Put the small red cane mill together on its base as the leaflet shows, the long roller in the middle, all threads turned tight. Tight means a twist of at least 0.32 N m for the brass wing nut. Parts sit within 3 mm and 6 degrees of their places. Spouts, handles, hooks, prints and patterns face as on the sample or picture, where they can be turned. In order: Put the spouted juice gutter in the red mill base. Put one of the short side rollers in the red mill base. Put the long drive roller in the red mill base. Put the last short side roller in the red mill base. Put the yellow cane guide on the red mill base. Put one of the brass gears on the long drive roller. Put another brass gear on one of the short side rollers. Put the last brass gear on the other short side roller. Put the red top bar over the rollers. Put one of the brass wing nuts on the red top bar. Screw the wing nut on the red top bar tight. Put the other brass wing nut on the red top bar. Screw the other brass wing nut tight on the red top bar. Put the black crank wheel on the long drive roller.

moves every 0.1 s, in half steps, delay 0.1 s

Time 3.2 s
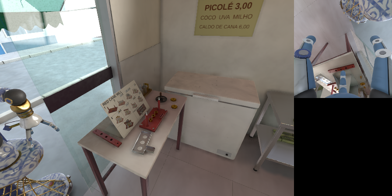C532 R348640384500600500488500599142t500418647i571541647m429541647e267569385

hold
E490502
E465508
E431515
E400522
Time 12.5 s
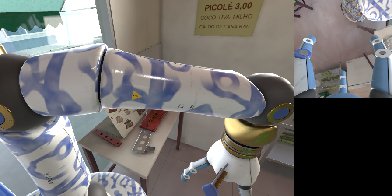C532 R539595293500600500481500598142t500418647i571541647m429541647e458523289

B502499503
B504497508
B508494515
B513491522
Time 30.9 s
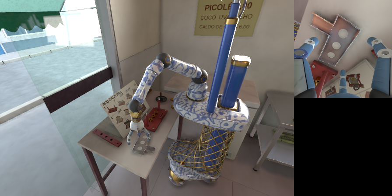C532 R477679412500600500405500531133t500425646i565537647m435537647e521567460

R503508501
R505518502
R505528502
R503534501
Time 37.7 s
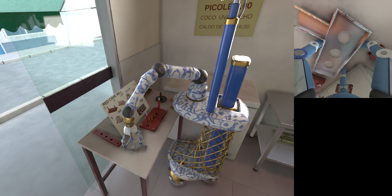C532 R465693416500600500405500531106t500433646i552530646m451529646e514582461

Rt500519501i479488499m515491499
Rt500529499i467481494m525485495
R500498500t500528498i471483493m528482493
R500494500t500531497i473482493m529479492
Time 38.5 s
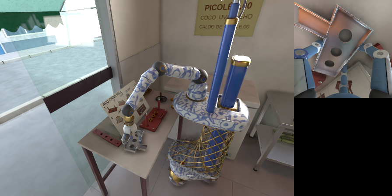C532 R465688416500600500405500531091t500438647i540527646m459528647e515580461

R504406498
R508394494499504498500i477479493m526476492e520446516
R517396493502506499500
R528404499502506499500
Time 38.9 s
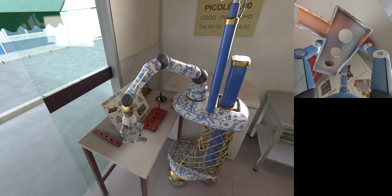C532 R466669415500600500406500533091t500438646i540526646m459528647e519569464

R541414511500504500500
R550430526500506500500i477479493m525476492
R558442545499506498500
R564448560501506497500
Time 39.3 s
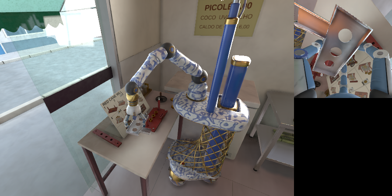C532 R475652419498600500407498537091t500437646i540526646m459528647e528554468

R565454572501506497500
R563460582501508497500i478479494m524475492
R556466587500508500500
R553468590500506500500
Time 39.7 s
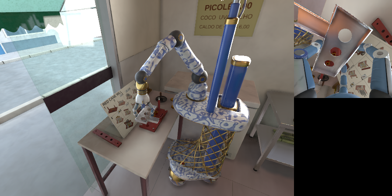C532 R488643435498600500409498542091t500437646i540526646m458527647e541539477

R548476593501504497500i479480494
R541484598501504497500
R532496601501504497500
R524512598i480479494
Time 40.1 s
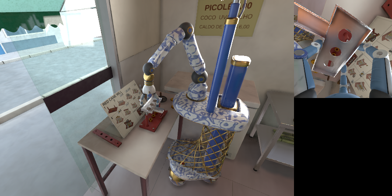C532 R498639455497600500411498545091t500437646i540526647m458527647e557530485

R512530584501502497500
R499546570
R492554549i481480494e461516525
R492556532e456520523
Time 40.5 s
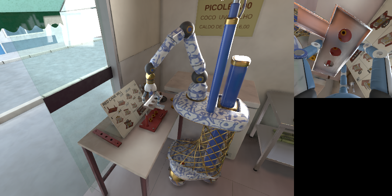C532 R500647472498600500411498546091t500436646i540525647m458527647e559529490

R493546518e462520512
R495534509
R497522503i482479494m524475492
R500516500
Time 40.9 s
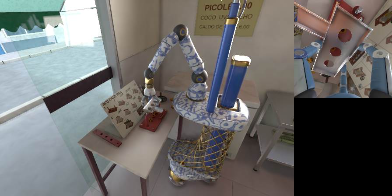C532 R498657475498600501411498546091t500436646i540525647m458527647e551533493

R500510500
hold
Rt499531498i483480495m523475492
hold
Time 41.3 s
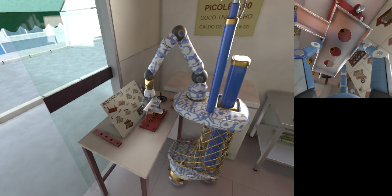C532 R498659475498600501411498546091t500436646i540525647m458527647e549534493

hold
hold
R504502505499502498500
R508508508498504496500
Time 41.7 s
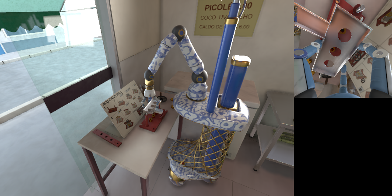C532 R498659475498600501411498546091t500436646i541525647m458526647e549534493

R505520507t499531498i484480495m522474492
R504532505
R503540501
R500544500
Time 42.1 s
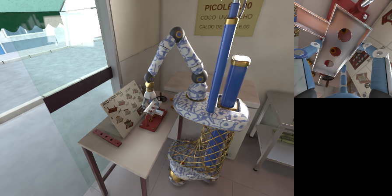C532 R499665477500600500412500548091t500436646i541524647m458526647e546536494

R500544500
R500544500
R500540500t499532498i485481495m522474492
R500534500
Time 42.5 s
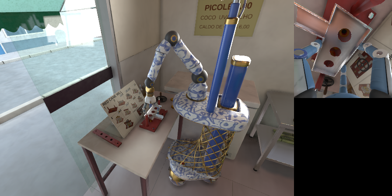C532 R499675477500600500412500548091t500436646i541524647m458526647e538541493

R502526499
R502518499
R500512500
R500506500t499532498i486480495
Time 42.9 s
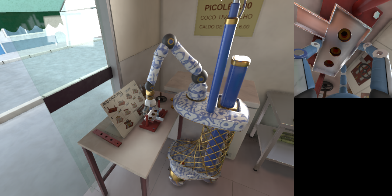C532 R499681477500600500412500548091t500436646i541524647m458526647e534545491

R502502499
hold
hold
hold
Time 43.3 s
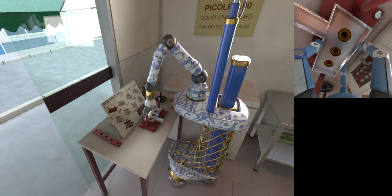C532 R499682476500600500412500548092t500436646i541524647m458526647e533546491

hold
R501500502
R499504503500502500500
R498506501
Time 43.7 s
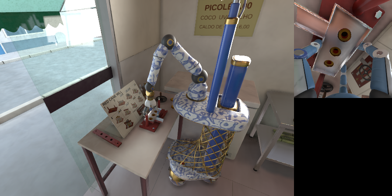C532 R499683477500600500412499548092t500436646i541524647m458526647e532546491

R500508500
R502512499t499532498i487480495
R502514499
R500512500
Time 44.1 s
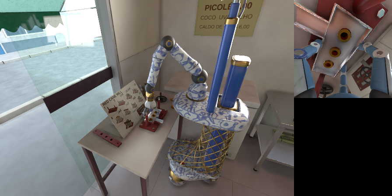C532 R499685477499600500413499548092t500435646i542524647m459526647e531548490

R500508500
R502504499
hold
hold
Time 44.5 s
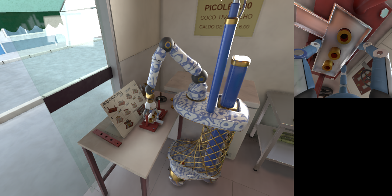C532 R499687477499600501413499548092t500435646i542523647m459526647e529550489

R501498502
hold
hold
hold
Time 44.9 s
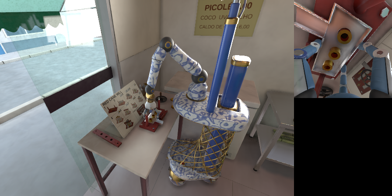C532 R499687477499600500413499548092t500435646i542523647m459526647e529549489

R500500500t499516501i492492499m512489498
R500498500t500499500i500500501m500500501
Ri501500500m499500500
R500496500t500499500i501500500m498500500
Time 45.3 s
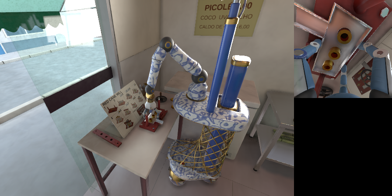C532 R499687477499600500413499548095t500433646i543525647m458528647e529549489

R502490499t500499500i502500500m498500500
R502486499t500498500i502501500m498500500
R500482500t500495500i512507499m488505499
R500482500t500492500i518511499m480508499
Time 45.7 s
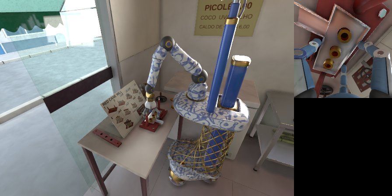C532 R499685477499600500413499548099t500431646i545526647m456528647e530548489

R500486500t500496500i514508499m485507499
R500490500t500501501m493503500
Rt500505501i501501500
Rt500505501
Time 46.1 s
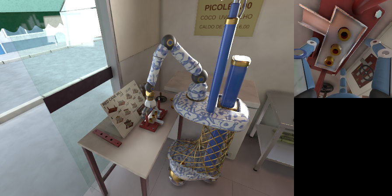C532 R499683477500600500413500548125t500427646i560534646m440535647e532546490

Rt500503500
hold
R501496502t500502500i497498500m502499500
R501486502498498501500t500508500i493496500m506496500
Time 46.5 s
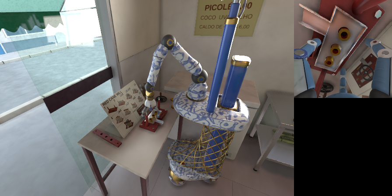C532 R499683477500600500413500548122t500431647i560535647m440535647e532546490

R501472502498496501500t500511500i490494500m509494500
R502450506500492500500t500510500i489494500m510494500
R501426513502486499500t500507500i489494500m510494500
R501414528500476500500t500504500i489494500m510494500
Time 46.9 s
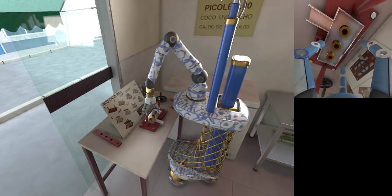C532 R499674478499600500410499544099t500442647i549528647m450529647e537542493

R500416546499468498500t500504500i490494500m510494500
R497424564501464497500t500506500i490494500m510494500
R494434578501462497500t500508500i490494500m510494500
R489446587499460498500t500509500i490494500m511494500e541490546
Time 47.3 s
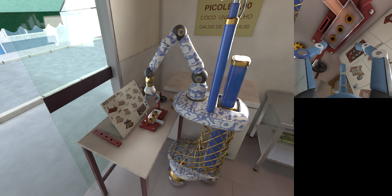C532 R499657488499600500402499522077t500448647i537522647m461522647e551534500

R486454595499458498500t500511500i490494500m511494500
R481462599502458499500t500512500i490494500m511494500
R480468597502460499500t500512500i491495500m510494500
R477472599500464500500t500512500i496497500m505497500
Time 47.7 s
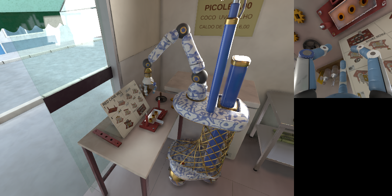C532 R495648508500600500400500491049t500461647i525515647m474515647e558533509

R475476600500470500500t500512500i497498500m504498500
R472478599502478499500t500504499i493496498m507496498
R470480598502486499500t500514494i479488490m521488489
R465484597502492499500t500503500i500500501m500500499
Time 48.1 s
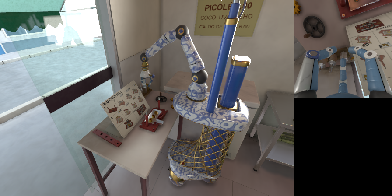C532 R490642530500600499404500471031t500473646i519511646m481511646e559536518

R461490597t500509497i492496496m508495496
R455496593t500497503i511506504m489506505
R451502584t500497502
R450512560
